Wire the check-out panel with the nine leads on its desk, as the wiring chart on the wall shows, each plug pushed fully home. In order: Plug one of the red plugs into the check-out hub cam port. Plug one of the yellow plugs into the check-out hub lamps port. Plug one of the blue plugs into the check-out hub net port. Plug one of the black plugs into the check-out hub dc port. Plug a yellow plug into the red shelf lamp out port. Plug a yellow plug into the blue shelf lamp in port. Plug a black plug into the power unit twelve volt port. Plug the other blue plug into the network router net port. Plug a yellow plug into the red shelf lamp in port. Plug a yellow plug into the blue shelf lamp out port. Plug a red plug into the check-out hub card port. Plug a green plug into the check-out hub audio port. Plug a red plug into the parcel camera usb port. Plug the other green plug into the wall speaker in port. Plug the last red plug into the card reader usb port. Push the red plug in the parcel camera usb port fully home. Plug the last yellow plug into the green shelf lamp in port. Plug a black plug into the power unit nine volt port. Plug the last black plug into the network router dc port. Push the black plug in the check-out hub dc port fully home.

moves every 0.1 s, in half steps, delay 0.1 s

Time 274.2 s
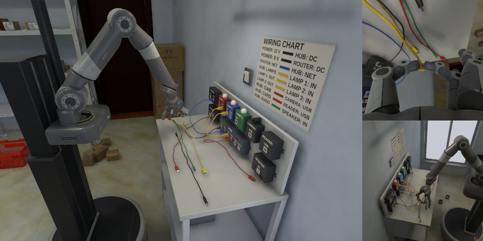C526 R493642553513585551403501523007t500482660i530595677m500512662r470595676e439502484

R458550501499466506500
R458552501497466504500
R460552503498468504500
R472550503498478504500
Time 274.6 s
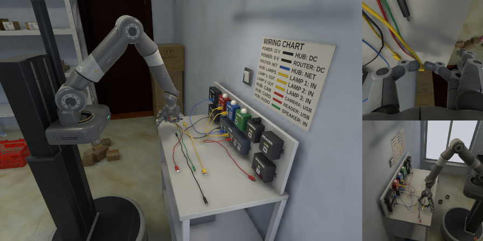C526 R483653553496586550400497497007t500482660i530595677m500512662r470595676e446509487

R488548501
R494538501500498500500
R498526500t500516490i500499500m500476484r500499501
R500514498500500500500t500514492i500498500m500479487r500498501
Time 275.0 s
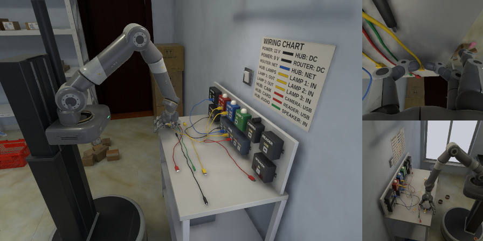C526 R478664554489587549401495487007t500482660i530595677m500512662r470595676e452516489

Rt500510494i500498501m500483489
Rt500512493m500480487r500499500
Rt500513493i500501500m500478486r500501500
Rt500511494m500481488
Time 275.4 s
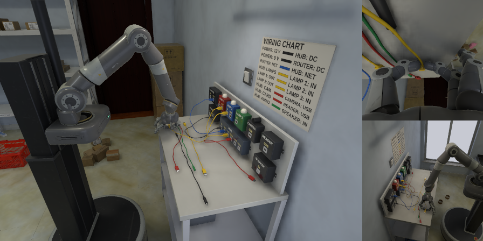C526 R479665554490587549401496486007t500482659i530593677m500513663r470594677e453517489

Rt500504498m500492496r500501500
Rt500499500i500499500m500501500r500499500
Rt500498500i500499500m500502500
Rt500496500m500504500r500499500
Rt500495501i500501500m500505501
Rt500490501i500514493m500512500r500514493
Rt500490501i500520489m500512500r500521489
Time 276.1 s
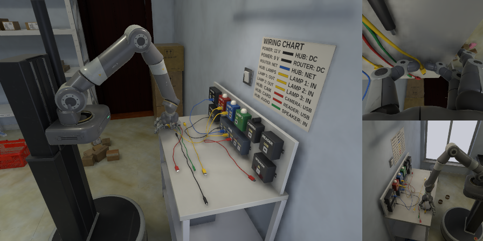C526 R478665554489587549401496486010t500481658i530593677m500514661r470593677e453517489

Rt500490502i500520488m500511499r500520488
Rt500492502i500518487m500506499r500516489
Rt500493502i500512491m500502499r500512490
Ri500508494m500497500r500509493
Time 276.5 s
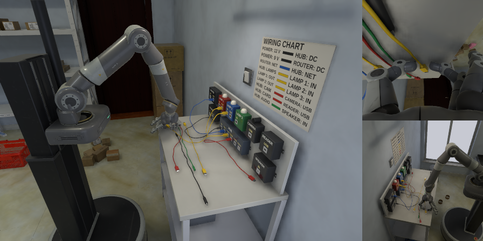C526 R478665554489587549401496486029t500474657i530615665m500526660r470615665e453517489

Ri500505497m500495500
R502506500t500496503i500503498r500503498
hold
Rt500497504
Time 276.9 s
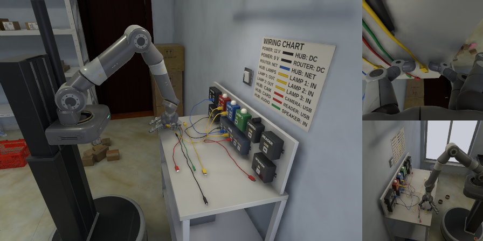C526 R478665554490587549401496486027t500472656i530624657m500523660r470624657e453517489

Rt500499502
Rt500502500i500498501m500494497r500498502
R502508500t500506498i500495505m500488494r500494505
R502506498t500508498i500493506m500487494r500491508
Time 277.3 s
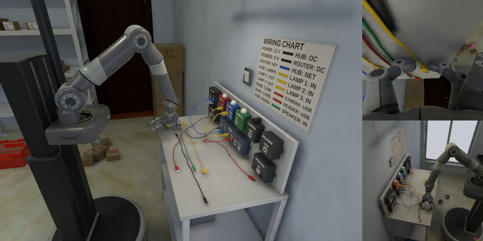C526 R478665554490587549401496486022t500474656i530623659m500519658r470624658e453517489

R498494498t500506499i500492506m500493497r500492507
R498480498t500499503i500505496m500510505r500505495
R500464500m500512506r500507494
R500456500r500509492
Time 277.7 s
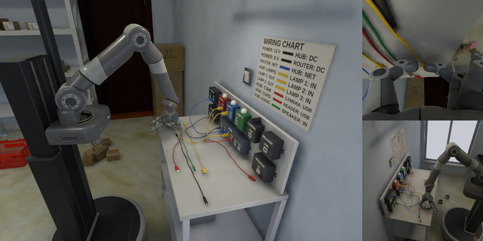C526 R478663554489587549401496487013t500478656i530620661m500515657r470618663e452516489

R500454500i500502498r500505496
R500454500r500503497
R500464500
R500476500i500503497
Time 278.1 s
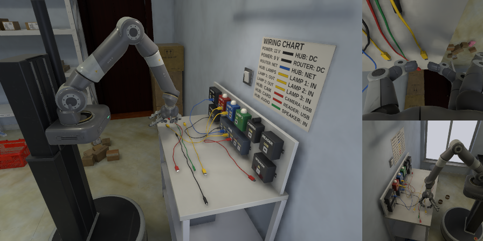C526 R479653554490587549401496487022t500476658i530622659m500521660r470623658e445509489

R500486500
R500492500
hold
hold
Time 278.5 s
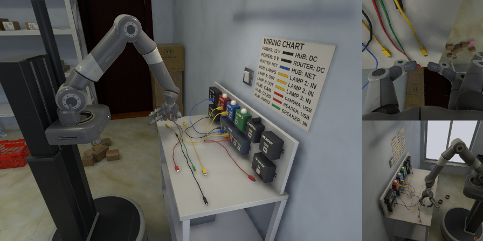C526 R478650554489587549401495487022t500476658i530622659m500521660r470625657e443507489

hold
R498512504500504500500
R497528510500510500500
R496542515500514500500
R496550517500516500500e535532492
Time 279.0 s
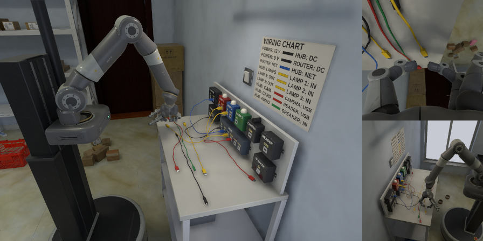C526 R478653555491587549401495490022t500476658i530622659m500521660r470625657e444508489

R495546511502514498500e535532486
R498536504502508498500e527528489
R498526502e521522493
R500520500e517518494
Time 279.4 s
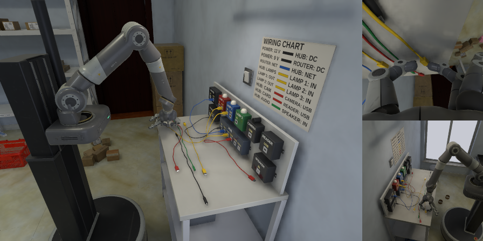C526 R478663557496586550400496499022t500476658i530622659m500521660r470625657e451515488

R500514500e512512497
R500510500e508508497
Re506506499
hold
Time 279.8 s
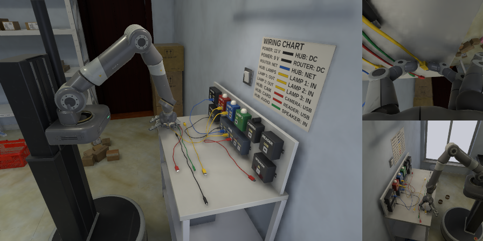C526 R478665558497586550400497499022t500477657i530622659m500522660r470625657e453517487

Rt500499502
hold
Rt500503502i500502498m500496500
Rm500495500
Rt500504501
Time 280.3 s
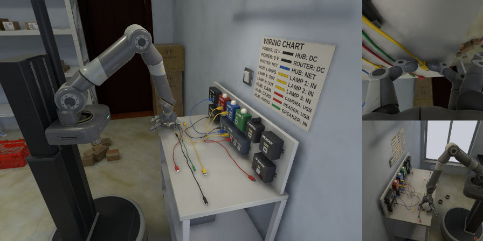C526 R478665558497586550400497499021t500477657i530622659m500521660r470625657e453517487

R496508498m500495500
Rt500499501m500499500
Rt500503499i500502498m500492496r500497503
Rt500508496i500498501m500484491r500493506
